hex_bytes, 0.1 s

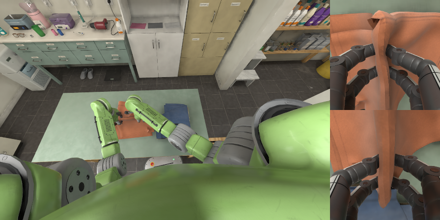R -169 760 325, -2 99 10, -12 -10 99, 4, tips 18 -6 146, 18 13 145, -18 9 147, -18 -10 146. L -340 760 305, -1 99 10, -11 -10 99, 4, tips 18 4 146, 18 -16 146, -18 -13 146, -18 7 146. Base. Head -12 63. Camera 867, 0 89 45, 100 0 0

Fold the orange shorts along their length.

80480C7A87DB80C7FEFFF8008008008008008008008008008008008008098127AE7E37EA801FFF800800800800800800800800800800800800800800800800800
